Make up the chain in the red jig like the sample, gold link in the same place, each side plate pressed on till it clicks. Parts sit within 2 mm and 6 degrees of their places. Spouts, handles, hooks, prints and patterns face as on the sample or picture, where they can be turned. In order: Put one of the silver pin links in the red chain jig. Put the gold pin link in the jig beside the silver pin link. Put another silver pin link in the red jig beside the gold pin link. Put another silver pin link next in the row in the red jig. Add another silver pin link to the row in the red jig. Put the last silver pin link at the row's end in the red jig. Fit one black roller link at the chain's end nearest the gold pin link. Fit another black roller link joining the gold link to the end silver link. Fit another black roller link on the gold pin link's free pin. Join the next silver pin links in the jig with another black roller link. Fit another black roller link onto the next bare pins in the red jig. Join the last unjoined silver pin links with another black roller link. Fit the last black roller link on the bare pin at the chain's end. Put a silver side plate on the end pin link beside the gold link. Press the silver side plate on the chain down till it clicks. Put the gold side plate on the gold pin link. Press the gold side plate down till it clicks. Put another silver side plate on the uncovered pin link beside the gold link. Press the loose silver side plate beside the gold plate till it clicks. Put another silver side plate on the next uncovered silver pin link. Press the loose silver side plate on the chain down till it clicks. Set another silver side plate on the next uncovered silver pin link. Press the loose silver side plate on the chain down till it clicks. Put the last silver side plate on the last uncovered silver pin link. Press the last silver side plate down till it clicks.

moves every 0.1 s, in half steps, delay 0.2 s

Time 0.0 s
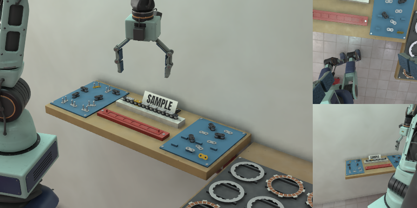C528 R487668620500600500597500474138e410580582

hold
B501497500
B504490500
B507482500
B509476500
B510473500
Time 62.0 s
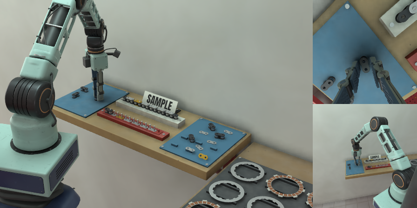C528 R438734717499600499546500411026e432612647

hold
hold
hold
hold
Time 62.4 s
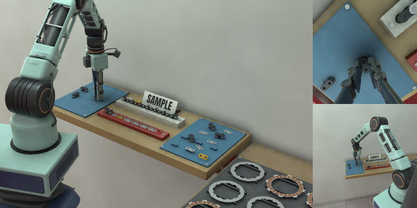C528 R438734717499600499546500411017e432612647

R500500500500500500494
hold
hold
R500492500
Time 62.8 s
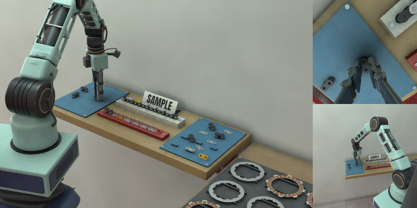C528 R438734717499600499546500411017e432612647

R500480497500502500500
R506462485500512500500
R515452470500528500500
R527456448500546500500
R538468429500562500500
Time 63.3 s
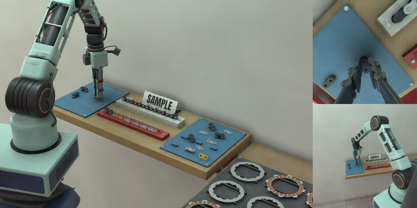C528 R438730716500600499542500409017e431609645

R546484413500570500500
R551494403498574501500e502460448
R551498403498574501500e504466451
R547500409497572500500
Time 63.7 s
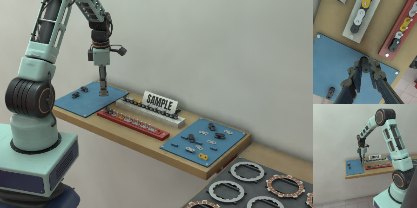C528 R446723701500600500501500400017e429599634

R537502427497560500500
R524506450499544498500
R515512470499528498500
R507512489500512500500
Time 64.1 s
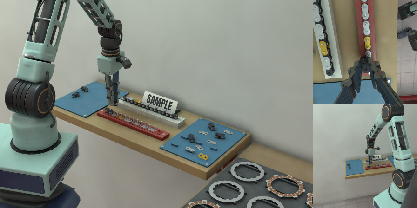C528 R456723682499600500451500413017e430593625

R502510496
hold
hold
hold
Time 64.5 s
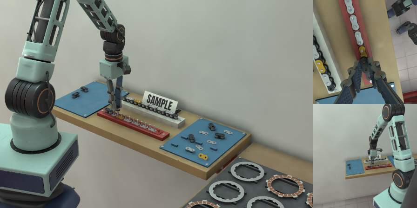C528 R458725678499600500439499420017e430593624

R501502502
R501506502
R502508499
R502508499
R500510500
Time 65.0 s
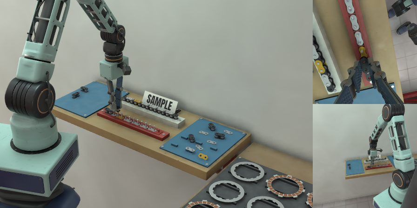C528 R459726678499600500440500420017e430593625

R500510500
R500512500
R500512500
R500510500
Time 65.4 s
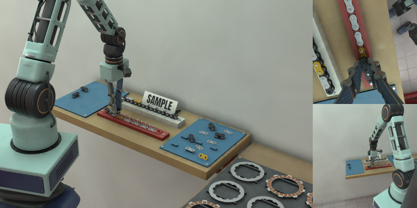C528 R459728678499600500440500420017e431594626

R500510500
R500510500
R500508500
R500506500
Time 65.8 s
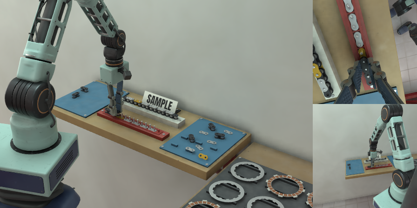C528 R459731678499600500440500420017e432595627

hold
hold
R500500500500500500510
R500500500500500500509
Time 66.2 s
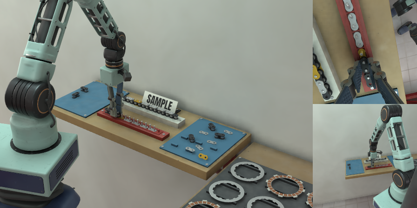C528 R459732678499600500440500420017e432595628

hold
hold
hold
hold
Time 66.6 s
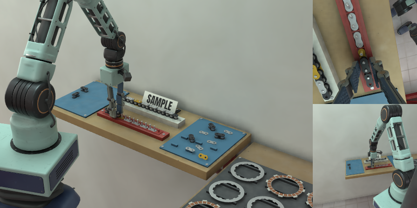C528 R459732678499600500440500420026e432595628

R500490500
R498480501
R497468505
R492462512
R479472532
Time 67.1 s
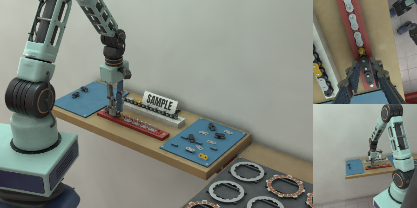C528 R458729678499600500440500420026e431594627

R465488556
R449498581499498498500
R439500597
R434500603500498500500
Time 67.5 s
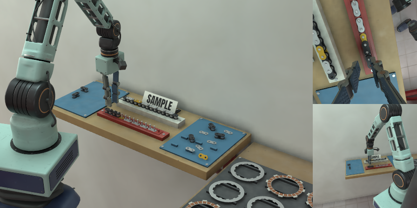C528 R453724687499600500440500420026e428594627

R434502603501498502500
R434502603e482544555
R434500603503498500500e481548553
R436500602502496499500e477554554
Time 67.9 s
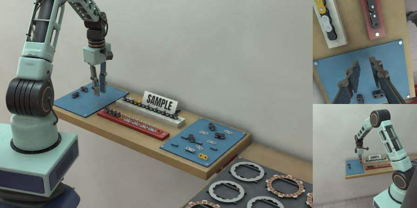C528 R439724709499600499441499419026e422601639

R438502595
R451506577
R465510556
R482514529
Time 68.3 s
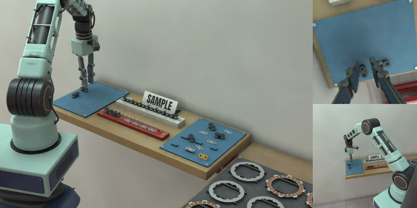C528 R424724730500600499442499418026e417614651

R493516513
R500510503
hold
hold
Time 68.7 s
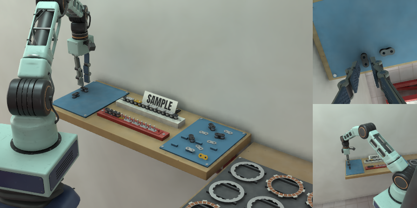C528 R421727736500600499442499418026e415621657

R500506500
R498516501
R498524501500502500500
R498526501
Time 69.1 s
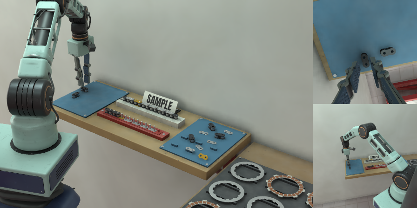C528 R421728736500600500442500418026e415621657

R499520498
R499514498
R500506500
hold
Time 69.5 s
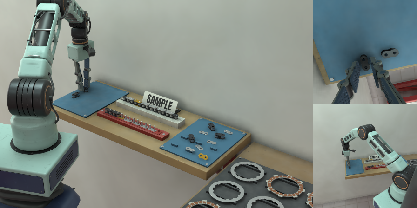C528 R420733736500600500442500419026e414623658

hold
R500500500500500500487
hold
hold
hold
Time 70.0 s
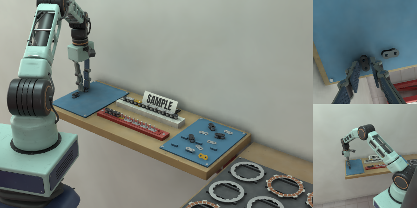C528 R420733736500600500442500419026e414623658

hold
R500500500500500500494
hold
hold
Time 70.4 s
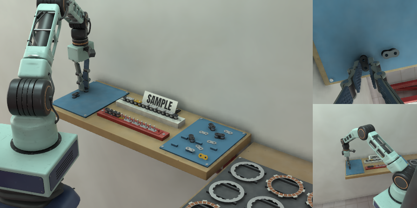C528 R420733736500600500442500419017e414623658

R500490500
R502478496
R512462483
R525454464
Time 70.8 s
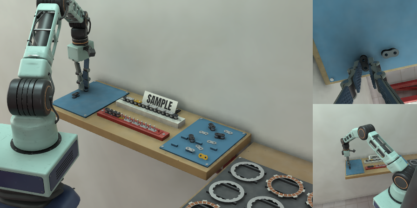C528 R421732736500600500442500419017e414623658

R544460440
R558476418498502501500
R565490408
R568496402
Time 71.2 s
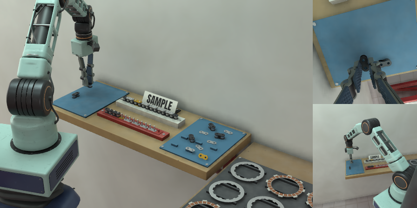C528 R428724726500600500442500419017e417613651

R571500400
R571500400
R570500401498502501500
R568498400
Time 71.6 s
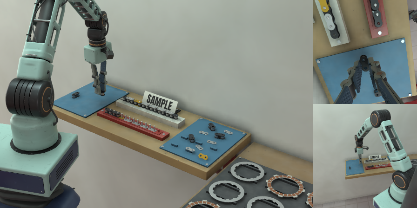C528 R443723705499600500441500419017e423602639

R568498400
R566500407499502498500e527478453
R556504422
R541506442
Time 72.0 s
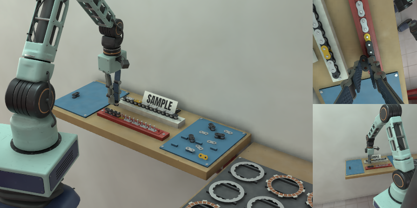C528 R458723684499600501440500420017e428594627

R524510466
R509514485
hold
R500504500
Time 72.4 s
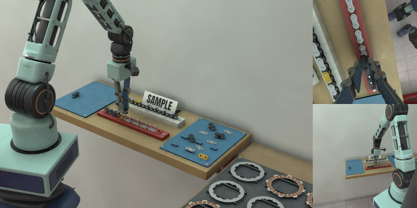C528 R466725673499600500440500420017e433592621

hold
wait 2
R500504500
R500508500
R500510500
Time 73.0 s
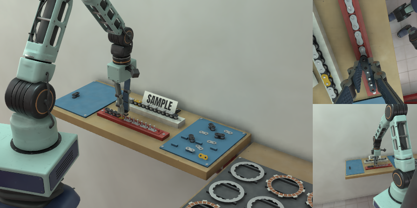C528 R466726673500600500440500420017e433592622

R500512497
R500512497
R502512499
R500512500
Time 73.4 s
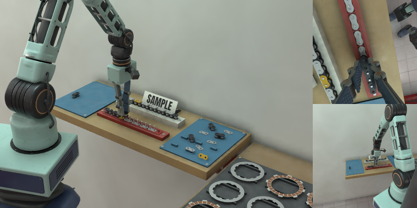C528 R466728673499600500440500420017e434593623

R500512500
R502512499
R502508499
R502506499
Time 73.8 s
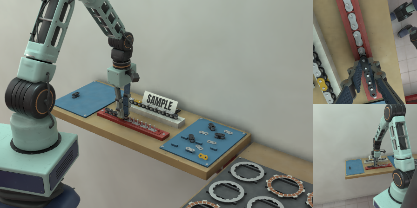C528 R466730673499600500440500420017e434594624

hold
R500500500
hold
hold
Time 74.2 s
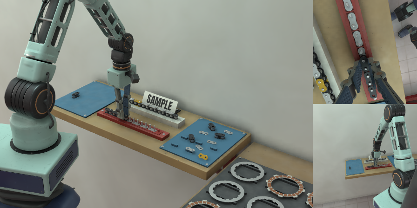C528 R466731673500600500440500420017e435595625

hold
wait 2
R502480499
R502464499
R502470499
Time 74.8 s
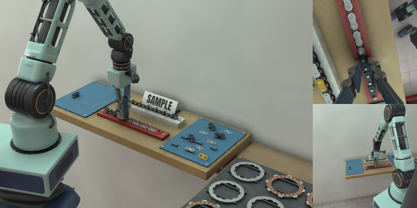C528 R466731673499600500440500420017e435595625

R500490500
hold
hold
hold
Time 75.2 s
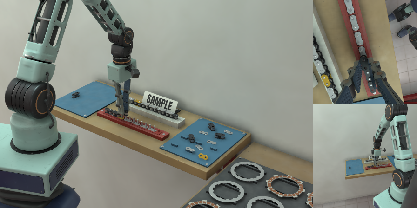C528 R466726673500600500440500420017e433592622

R500506500
R500510500
R500512500
R500512500
R500512500
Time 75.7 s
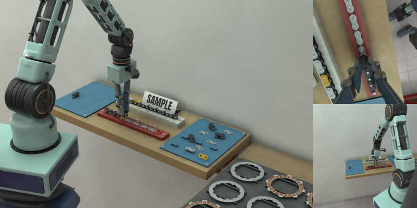C528 R466727673499600500440500420017e433593623

R502512499
R502512499
R502512499
R502510499
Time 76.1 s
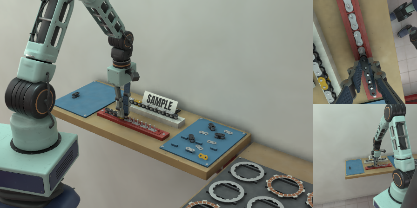C528 R466729673499600500440500420017e434594624

R500508500
hold
R500500500
hold
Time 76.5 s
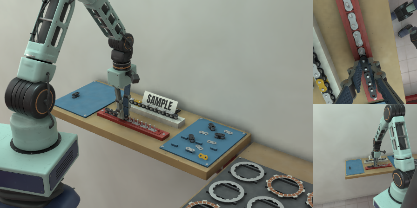C528 R466731673499600500440500420017e435595625

hold
hold
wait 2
R502480499
R502464499
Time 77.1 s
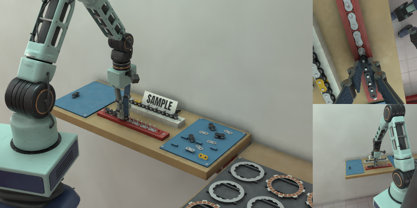C528 R466731673500600500440500420017e434595625

R500472500
R500490500
hold
hold
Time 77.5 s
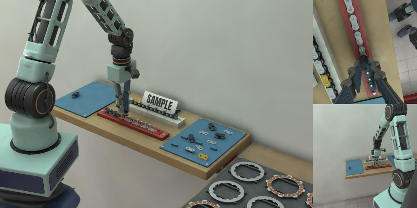C528 R466726672500600500440500420017e433593622

hold
R500506500
R500510500
R500512500
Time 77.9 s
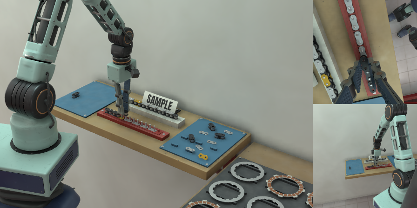C528 R466726673500600500440500420017e433592622

R500512500
R502512499
R502512499
R502512499
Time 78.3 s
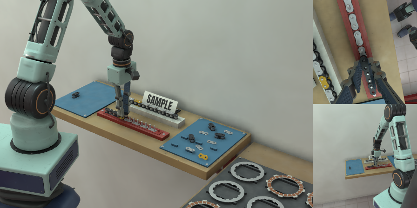C528 R466728673499600500440500420017e433593623

R502512499
R500510500
R500506500
R502506499
